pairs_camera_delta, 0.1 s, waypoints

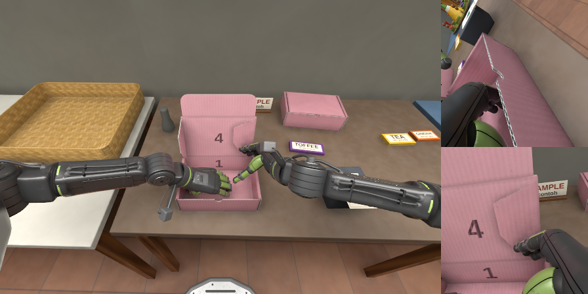R 60 49 588, -68 35 65, 25 -71 65, 96, tips 15 -12 123, 22 102 125, 4 106 125, -13 107 121, -28 104 102. L -35 149 641, 3 42 91, -100 0 3, 96, tips 15 14 122, 21 -105 124, 4 -107 125, -13 -107 122, -28 -103 103. Base. Head 0 49. Camera 594, 0 -66 -75

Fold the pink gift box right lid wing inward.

R: position x=+0 y=-1 z=+1 rotation rx=-0.1 ry=+0.1 rz=-0.1 thumb thumb_x=+0 thumb_y=+0 thumb_z=+1 index index_x=+0 index_y=+10 index_z=-4 middle middle_x=+0 middle_y=+0 middle_z=+1 ring ring_x=+0 ring_y=+0 ring_z=+0 little little_x=+0 little_y=+0 little_z=+1 | L: position x=-4 y=+6 z=+7 rotation rx=-0.1 ry=-1.3 rz=+0.2 grip=-6 thumb thumb_x=+5 thumb_y=-12 thumb_z=+4 index index_x=+1 index_y=+14 index_z=+3 middle middle_x=+0 middle_y=+0 middle_z=+0 ring ring_x=+0 ring_y=+1 ring_z=+0 little little_x=+0 little_y=-1 little_z=+0 | base forward=+0 left=+0 turn_left=+0.0 | head pan=+0.3 tilt=-0.3
